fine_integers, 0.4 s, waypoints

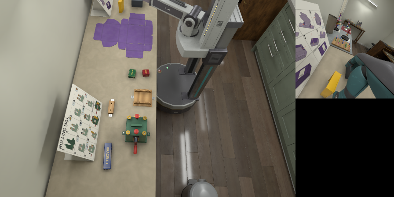R 616 -437 173, 16 -5 -99, -30 -95 0, 50, tips 15 0 122, 15 94 121, 6 37 87, -8 31 78, -18 32 70. Base. Camera 500 1263 1370, -7 -47 -88, -100 3 6
61630,-43677,17342,30724,-4720,2554,5037,1475,4,12229,1502,9418,12119,632,3665,8675,-845,3116,7837,-1809,3217,7038,0,0,0

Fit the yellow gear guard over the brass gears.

61740,-44110,16180,30678,-4716,2554,5053,1477,-14,12225,1496,9443,12172,630,3664,8682,-847,3083,7732,-1783,3233,7092,-2,-6,0
